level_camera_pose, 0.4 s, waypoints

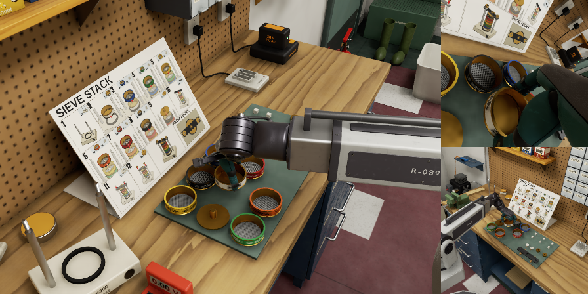R 25 715 758, 14 99 3, -21 0 98, 72, tips 15 4 122, 24 91 122, 6 91 123, -8 29 66, -17 31 57. Base. Camera 794, 0 64 77, 100 0 0
R506679440514599503479500598072t500500500i500500500m500500500r500500500l500500500 B500500500

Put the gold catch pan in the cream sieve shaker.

R488668437514599505469500595057t501520498i499491501m500492499r500500497l500501499
